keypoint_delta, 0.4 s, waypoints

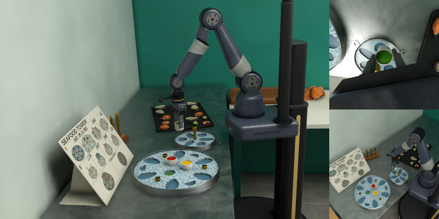R 29 659 1729, 0 100 1, -34 -1 94, 47. Base. Camera 761, -2 32 95, 100 7 0

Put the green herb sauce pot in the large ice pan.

R476491350497499504502500493 B500500500
